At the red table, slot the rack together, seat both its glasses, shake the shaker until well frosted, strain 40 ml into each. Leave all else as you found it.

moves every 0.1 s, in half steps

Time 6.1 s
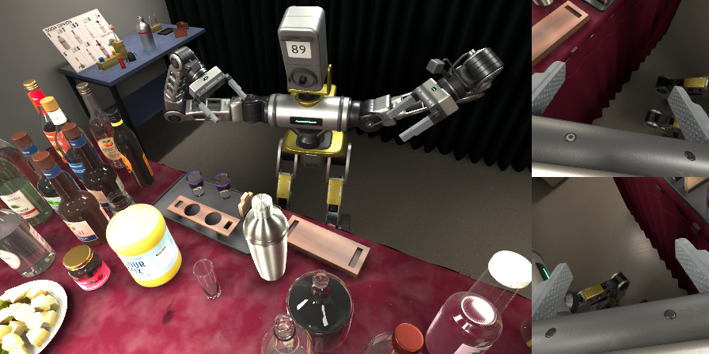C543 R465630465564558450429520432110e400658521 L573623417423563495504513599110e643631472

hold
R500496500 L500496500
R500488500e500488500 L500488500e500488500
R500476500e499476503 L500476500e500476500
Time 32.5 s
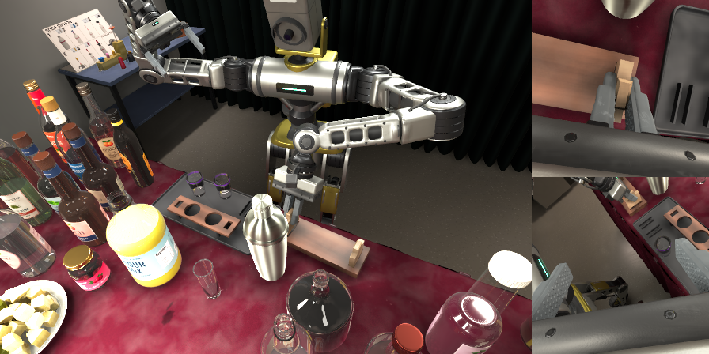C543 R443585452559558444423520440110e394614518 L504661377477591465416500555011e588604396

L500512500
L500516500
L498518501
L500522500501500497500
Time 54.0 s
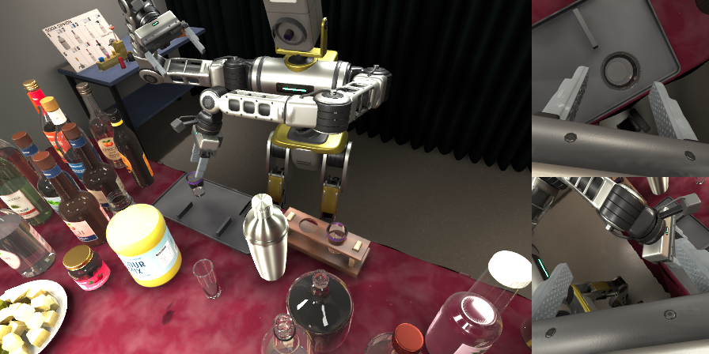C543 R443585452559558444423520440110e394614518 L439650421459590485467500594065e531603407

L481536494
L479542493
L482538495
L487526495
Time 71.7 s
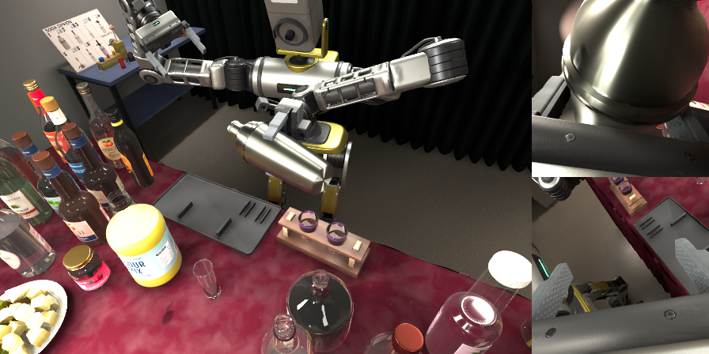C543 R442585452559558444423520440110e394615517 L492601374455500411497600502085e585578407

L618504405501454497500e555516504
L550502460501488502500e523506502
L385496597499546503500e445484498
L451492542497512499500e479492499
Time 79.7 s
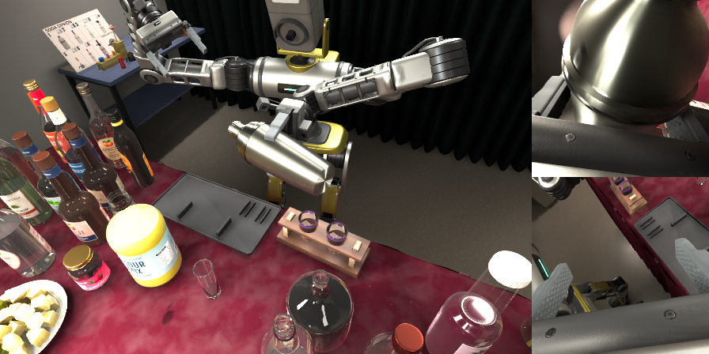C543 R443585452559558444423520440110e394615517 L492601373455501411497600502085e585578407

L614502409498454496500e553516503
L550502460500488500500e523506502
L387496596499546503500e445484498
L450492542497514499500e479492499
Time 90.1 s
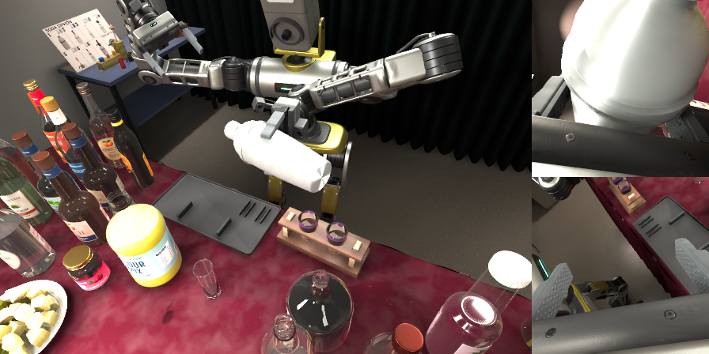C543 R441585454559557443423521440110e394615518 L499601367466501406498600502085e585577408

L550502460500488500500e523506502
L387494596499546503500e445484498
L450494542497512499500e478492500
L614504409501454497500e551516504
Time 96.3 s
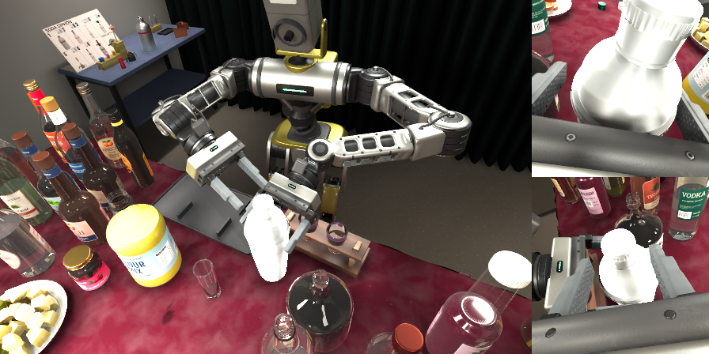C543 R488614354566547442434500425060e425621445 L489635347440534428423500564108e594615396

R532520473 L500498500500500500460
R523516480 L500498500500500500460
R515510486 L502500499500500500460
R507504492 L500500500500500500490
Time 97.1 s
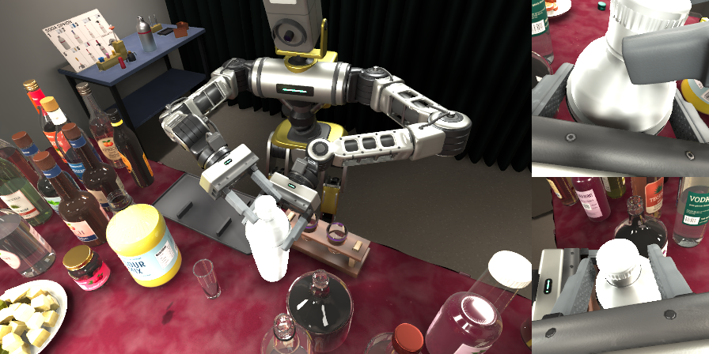C543 R494617349566547442434500425042e430621441 L489635347440534428423500564094e594615396

R500500500500500500460
R500500500500500500490
R500500500500500500490
R500500500500500500490
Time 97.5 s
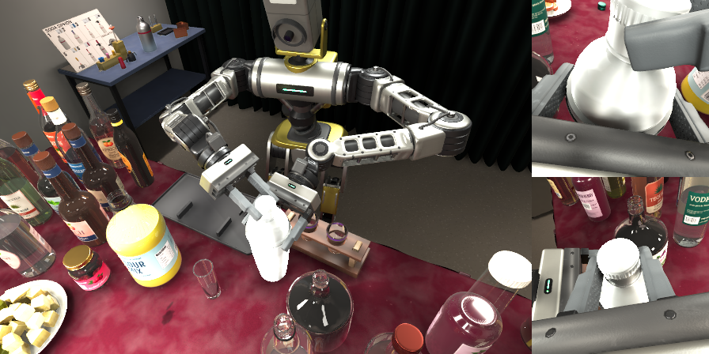C543 R494617349566547442434500425038e430621441 L489635347440534428423500564094e594615396

R500498500 L500502500
R500492500 L500504500
R500482500 L500508500
R500466500 L500512500
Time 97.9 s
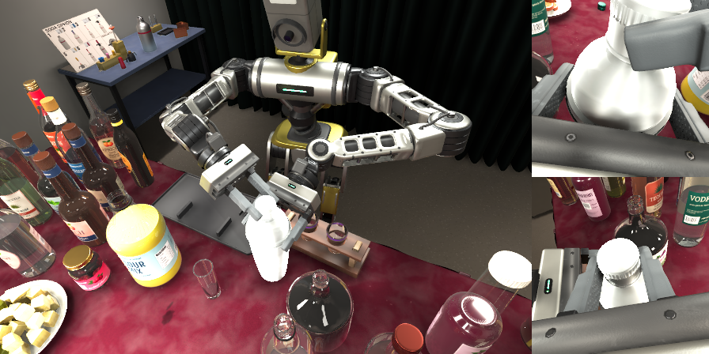C543 R494617349566548442434500425038e430621441 L489635347440534428423499564094e594615396

R500452500
R499440503 L503516501
R499434503 L504520503
R500442504
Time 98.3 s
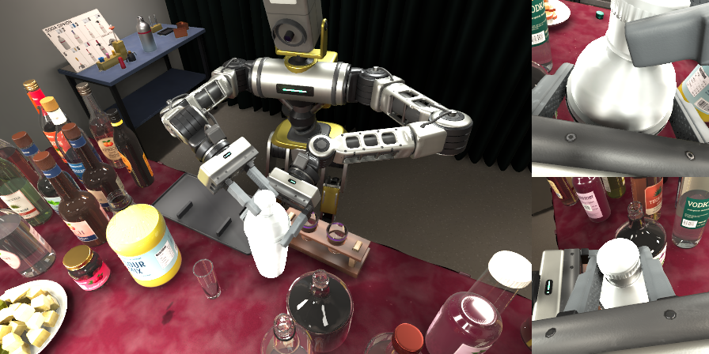C543 R494612349565550443434500425038e432617440 L489630347439531427423498564094e594614396

hold
hold
hold
hold
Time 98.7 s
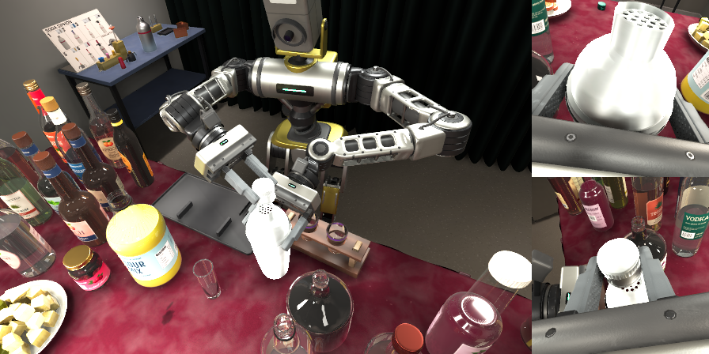C543 R494606350566546441434500425038e433615440 L489635348440534428423500564094e594615396

hold
R499506498
R499508498
hold
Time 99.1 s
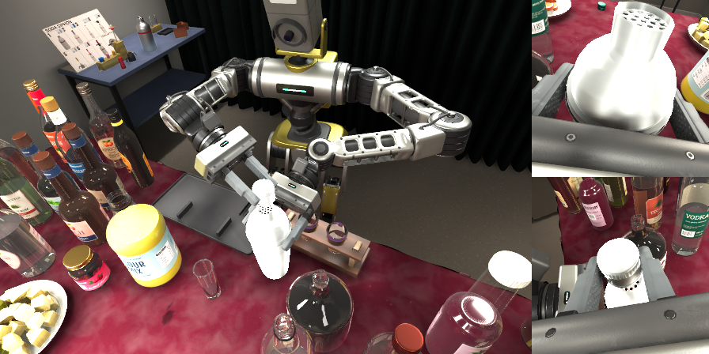C543 R494607350566547442434500425038e433615440 L489635348440534428423500564094e594615396

hold
hold
R490502503504500503500 L499502498500500500514
R478502506505500506500
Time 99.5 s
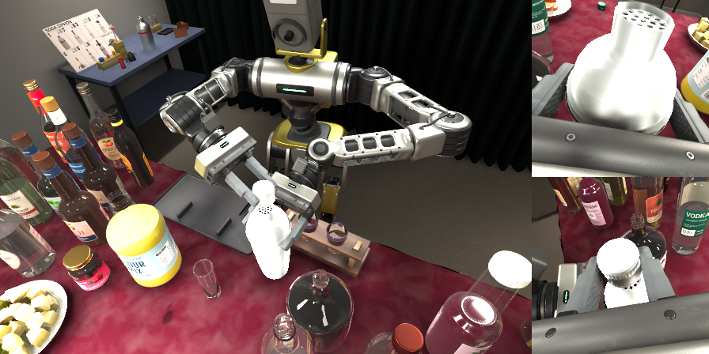C543 R493607350566548442434500425038e432615440 L490635348440534428423500564103e594615396

R462504510510500511500
R451504513514500515500 L500500500e503492501
R444506517518500518500 L501506502
R444506517517500521500 L502516504
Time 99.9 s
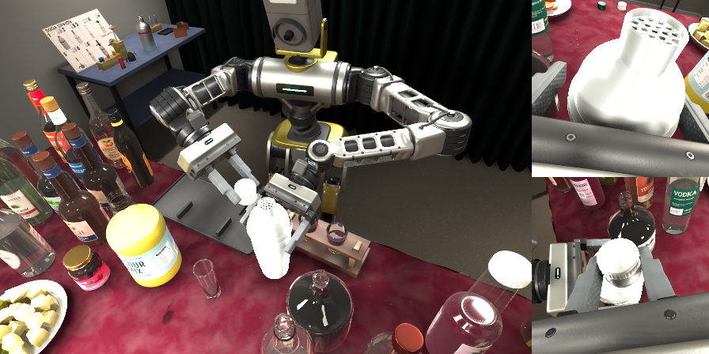C543 R483608352561560447434500425038e431610442 L489636347440534428423500564108e594615396

R444506517517500521500 L504532505
R446504517516500519500 L505540506
R460504513513500514500 L505536506
R473502509509500509500 L504524505
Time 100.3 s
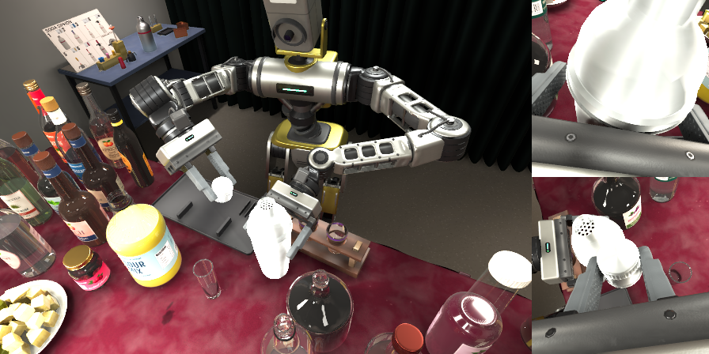C543 R472609356552572455434500425038e431604443 L490643349440534428423500564108e595619396

R487500504
L500504500500500500460
L500500500500500500460
L500500500500500500460
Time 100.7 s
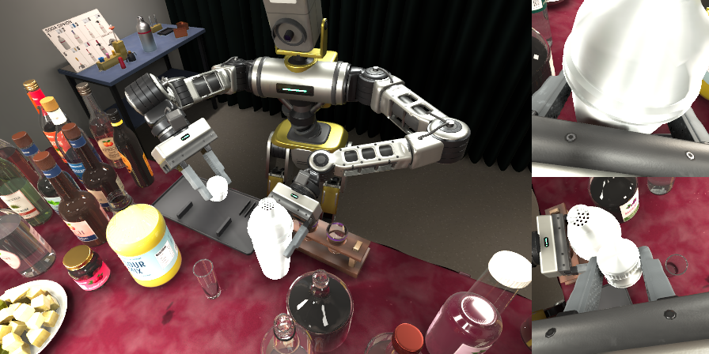C543 R471609356551574456434500425038e432603443 L491645349440534428423500564085e595620396

L500500500500500500490
L500500500500500500490
L500500500500500500490
L500498500
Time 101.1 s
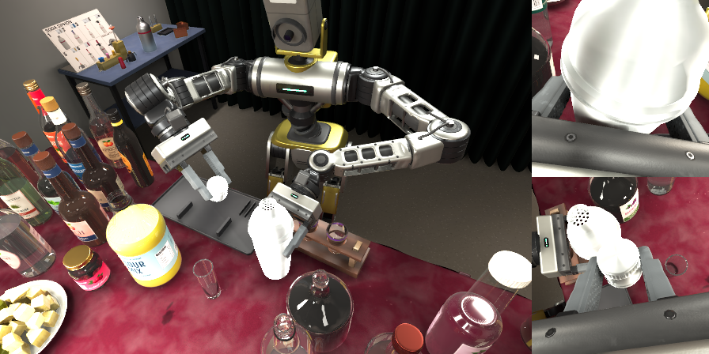C543 R471609356551574456434500425038e432603443 L491645349440534428423500564085e595620396

L500484500
L500464500e498474501
L500432500500500500500e504458503
L505414502501500497500e505446506
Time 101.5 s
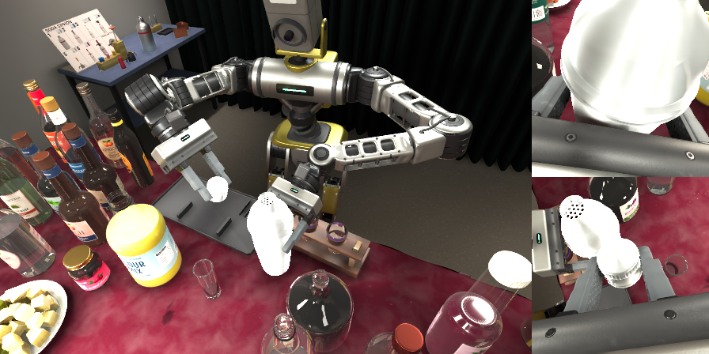C543 R471609356551574456434500425038e432603443 L491638349440535428423500564085e595616396

L521410506502500490500e511436513
L538420510506500481500
L556436515510502471500
L569454518511502463500
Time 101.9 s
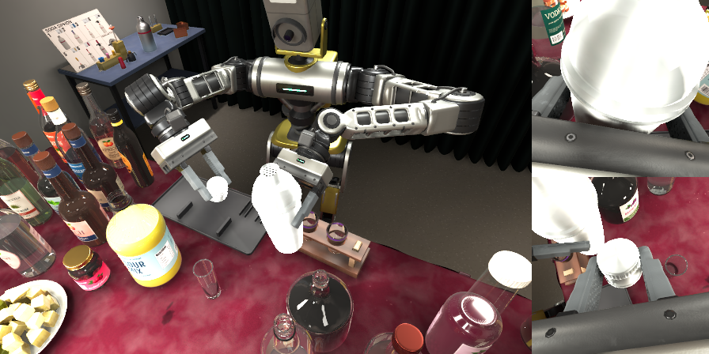C543 R471609356551574456434500425038e432603443 L498622351445546430424507565085e599602400

L576470519514504460500
L576482519514504460500
L577492520514504460500
L577504520515502457500
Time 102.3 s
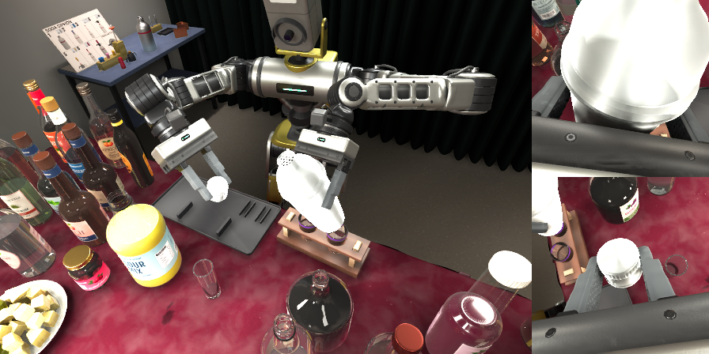C543 R471609356551574456434500425038e432603443 L514617355460567437430522568085e605595405

L579512519515502457500
L579522519515502457500e513486514
L580530519515502457500e515490513
L581534520515502457500e514496511
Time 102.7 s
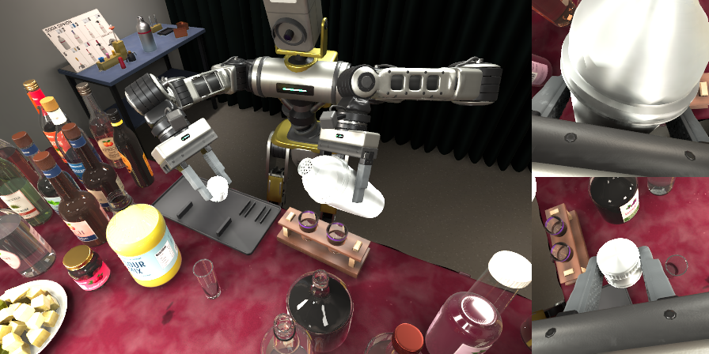C543 R471609356551574456434500425038e432603443 L531621360482582446441535573085e608592408

L579544521515502457500e512502507
L581552520515502457500e514508506
L581564520515502457500e515514504
L579570519514502460500e514518502
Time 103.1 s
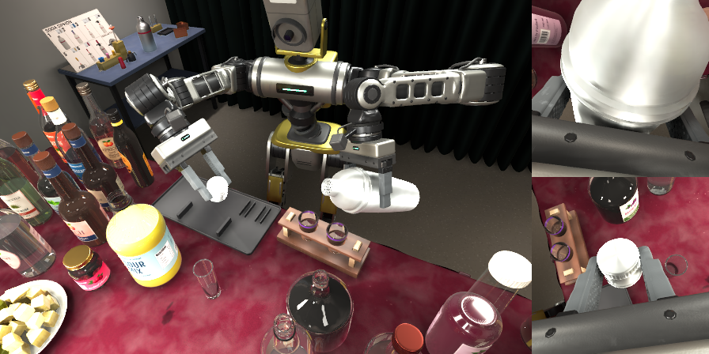C543 R471609356551574456434500425038e432603443 L548632364508589455454543578085e611594410

L571570519514502460500e511516499
L562562518513502463500
L544542512511500468500
L523522506507500474500
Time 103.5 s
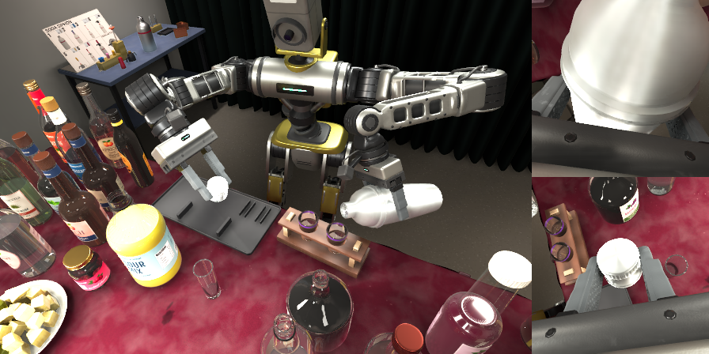C543 R471609356551574456434500425038e432603443 L561646367531588463467546583085e612597409

L508506503506500477500
L504500503506500477500
L501496502506500479500e467482487
L498494501505500482500
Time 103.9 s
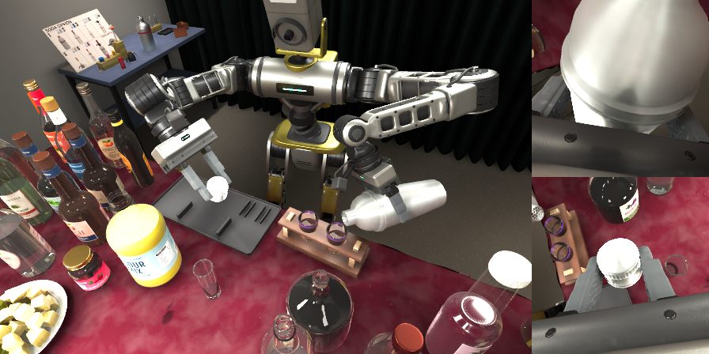C543 R471609356551574456434500425038e432603443 L562647368545583467475547585085e606595406

L498492501504500485500e473478495
L498494501503500488500e477480498
L500494500504500489500
L500494500503500492500
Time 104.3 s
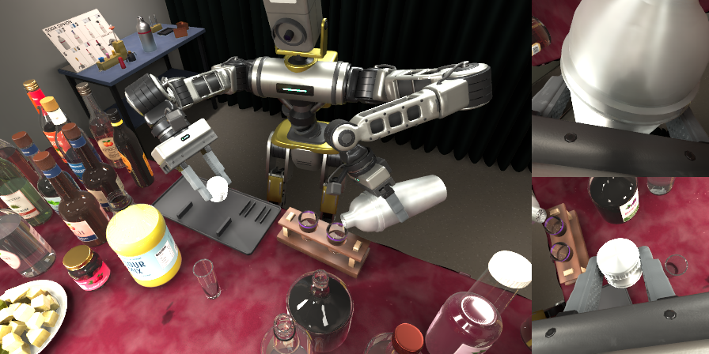C543 R471609356551574456434500425038e432603443 L562646368553579470480547586085e601592405

L498494501502500495500
hold
hold
L500498500
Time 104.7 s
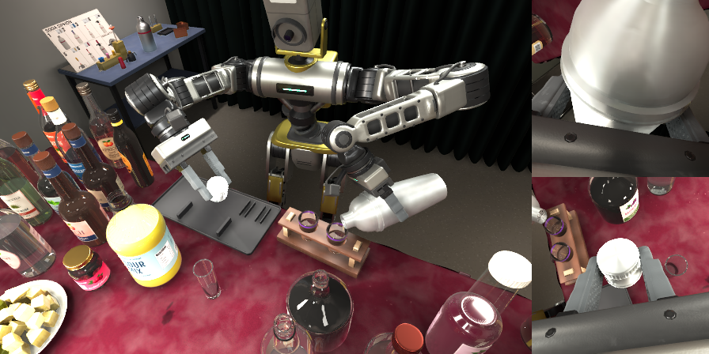C543 R471609356551574456434500425038e432603443 L562645368555578470481546587085e600591405

hold
hold
R501498502
R501496502
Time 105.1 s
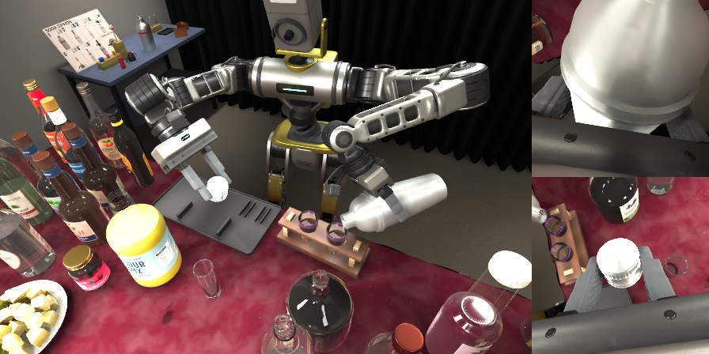C543 R471609356551574456434500425038e432603443 L562645368555578470481546587085e600591405

hold
hold
hold
L499496498501502497500
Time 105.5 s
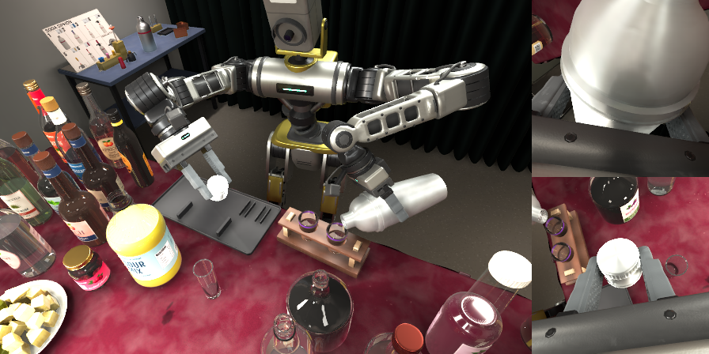C543 R471609356551574456434500425038e432603443 L562645368555578470481546587085e600591405

L500494496502504495500
L499494494501506493500e489488501
L499494494501506493500
L500492496501504493500e488482503
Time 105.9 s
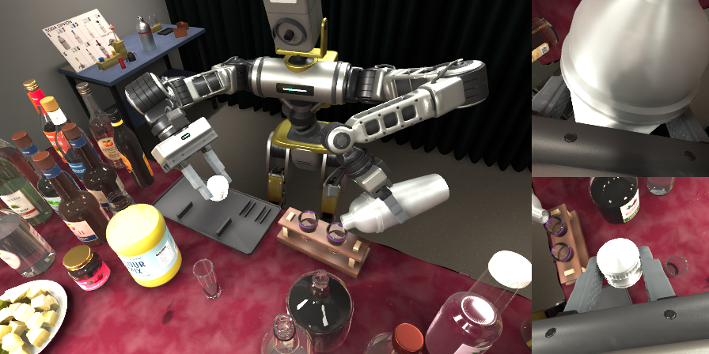C543 R471609356551574456434500425038e432603443 L562645366557576469486546588085e598590405

L502492495501504493500e487482504
L501492497501504493500e488486503
hold
R500498500 L498496501501500497500
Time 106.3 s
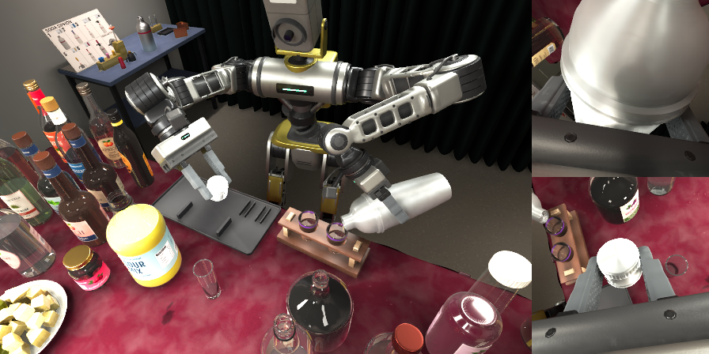C543 R471609356551574456434500425038e432603443 L562644366560574468490546588085e596587405

L497496499
L497496499501500497500
L500496500
L500496500501500497500
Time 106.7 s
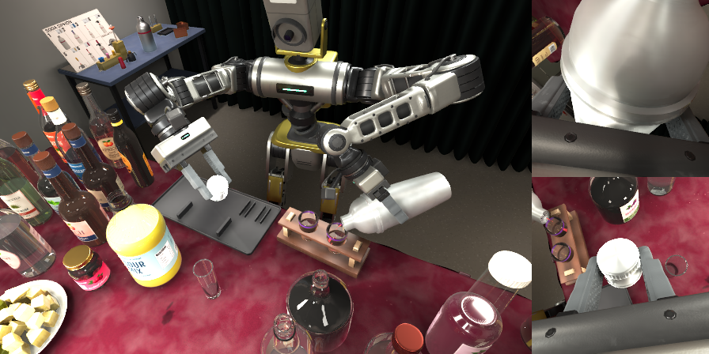C543 R471609356551574456434500425038e432603443 L562643365561573469491545589085e595587405

L500494500
L498494501500500496500
hold
L498496501
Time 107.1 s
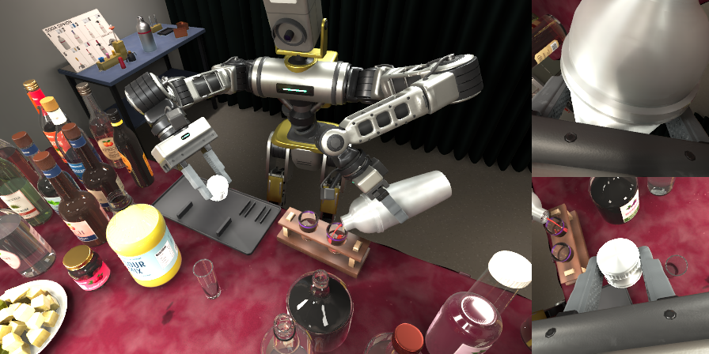C543 R471609356551574456434500425038e432603443 L562643365562572469492545589085e594587405

L500496500501502497500
hold
L498498501500500500500
L498498501
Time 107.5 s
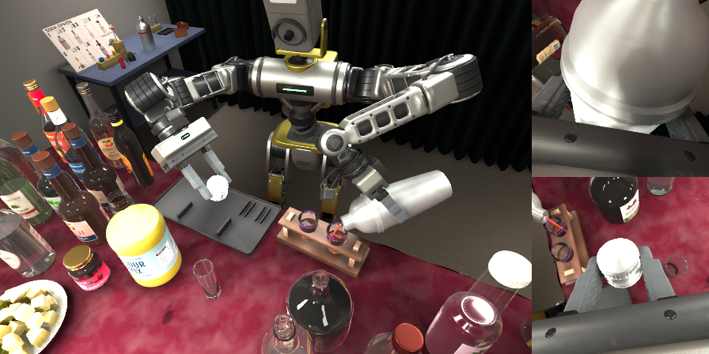C543 R471609356551574456434500425038e432603443 L562642365563571469493545589085e594587405

hold
hold
hold
hold
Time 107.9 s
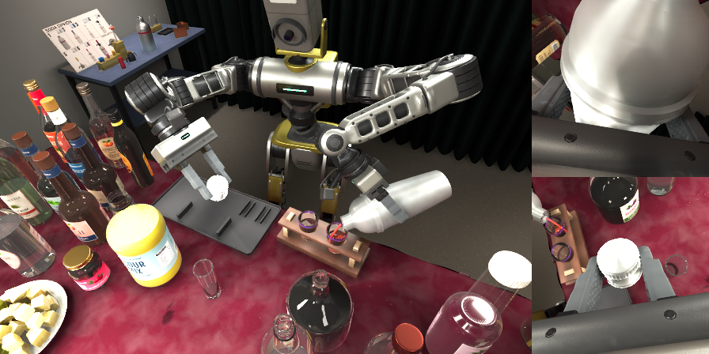C543 R471609356551574456434500425038e432603443 L562642365563572469492545589085e594587405

hold
hold
hold
hold
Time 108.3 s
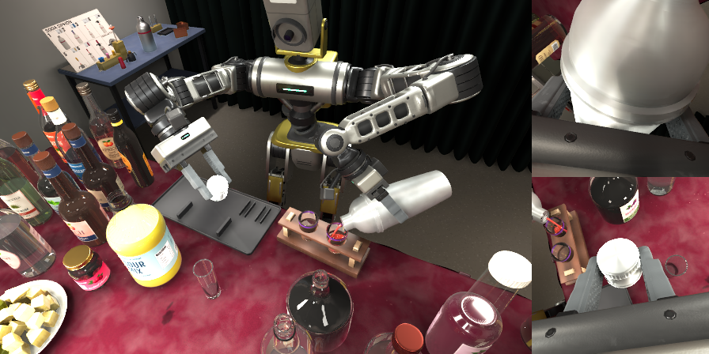C543 R471609356551574456434500425038e432603443 L562642365563572469492545589085e594587405

hold
hold
hold
hold
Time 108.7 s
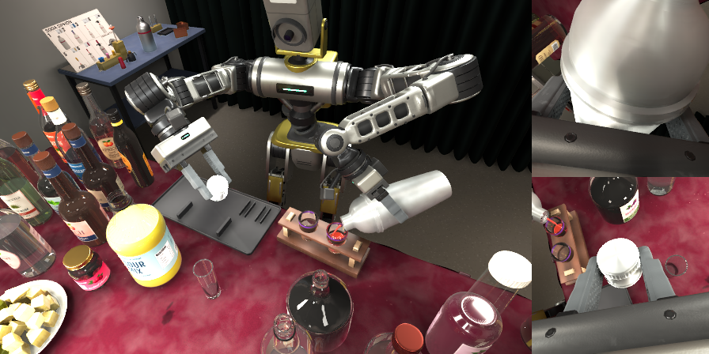C543 R471609356551574456434500425038e432603443 L562642365563572469492545589085e594587405

hold
hold
hold
hold
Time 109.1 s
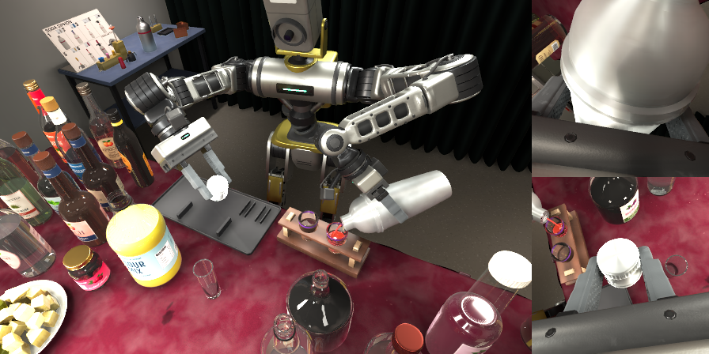C543 R471609356551574456434500425038e432603443 L562642365563572469492545589085e594587405

hold
hold
hold
hold
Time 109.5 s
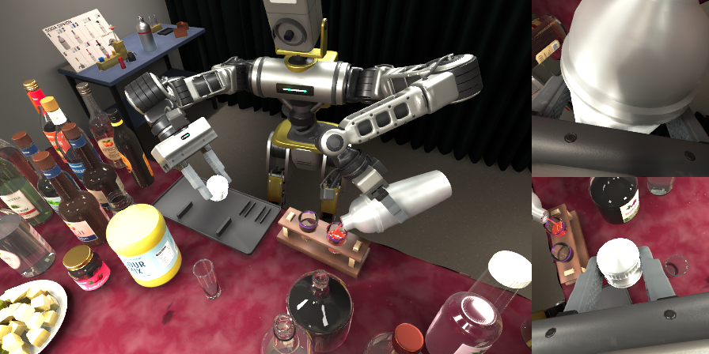C543 R471609356551574456434500425038e432603443 L562642365563572469492545589085e594587405

hold
hold
hold
hold
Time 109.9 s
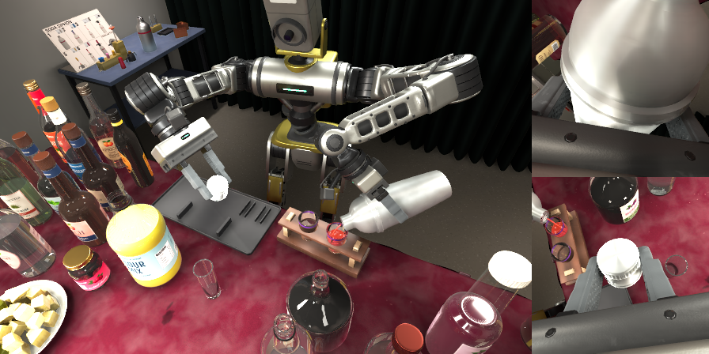C543 R471609356551574456434500425038e432603443 L562642365563572469492545589085e594587405

hold
hold
hold
hold
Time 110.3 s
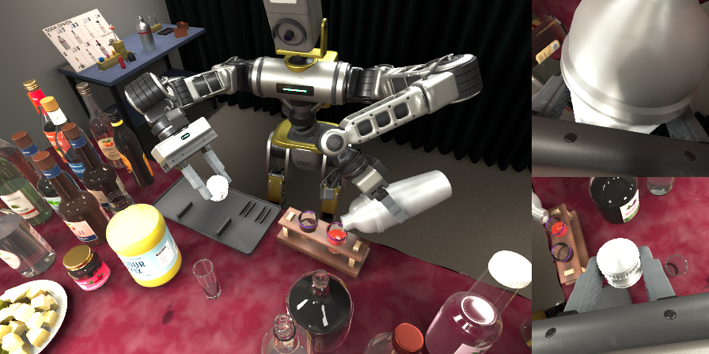C543 R471609356551574456434500425038e432603443 L562642365563572469492545589085e594587405

hold
hold
hold
hold
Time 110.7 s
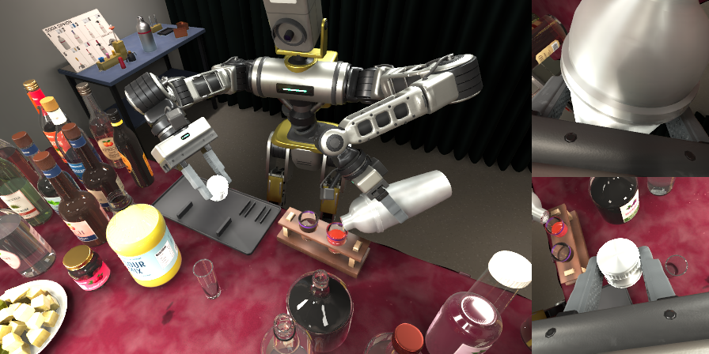C543 R471609356551574456434500425038e432603443 L562642365563572469492545589085e594587405

hold
hold
L501502502497500504500
L503506501498500510500
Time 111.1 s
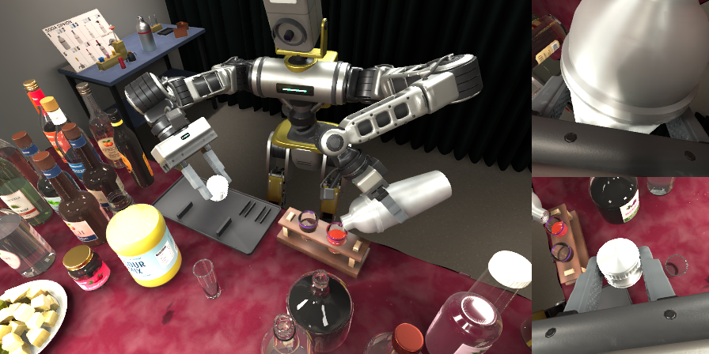C543 R471609356551574456434500425038e432603443 L562643365562572469492545589085e595587405

L503510501497500517500
L503510501496500520500
L503510501494500523500
L499508503494500523500
